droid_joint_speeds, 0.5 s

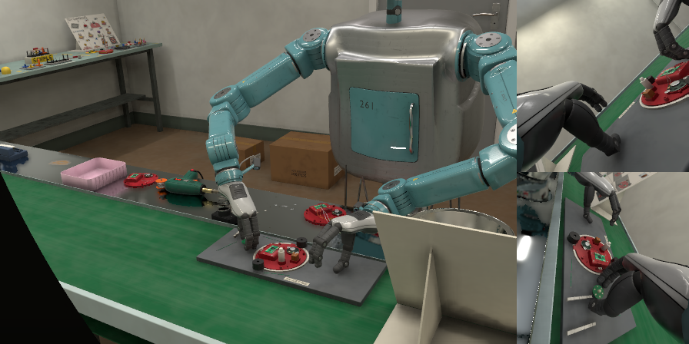R joints 69 35 -72 82 76 -49 -20, 577 -127 27, 0 0 -100, 53 85 0, 36, tips 15 22 124, 23 72 125, 7 72 125. L joints 73 36 -106 102 -29 -60 111, 592 106 45, 60 -14 -79, -77 17 -62, 59, tips 16 -10 121, 24 -84 125, 7 -84 126. Torso joints 229. Base. Camera 1399 627 624, -71 -61 -36, -63 77 -6

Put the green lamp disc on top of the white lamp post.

[0.00, -0.01, 0.00, -0.01, 0.00, 0.00, -0.01, 0.83, 0.000, 0.007, 0.000, 0.001, -0.012, 0.000, 0.000, -0.010, 0.000, 0.00, 0.00, 0.00, 0.00, 0.00, 0.00, 0.00, 0.24, 0.000, 0.000, 0.000, 0.000, 0.000, 0.000, 0.000, 0.000, 0.000, 0.000, 0.000, 0.000, 0.000]
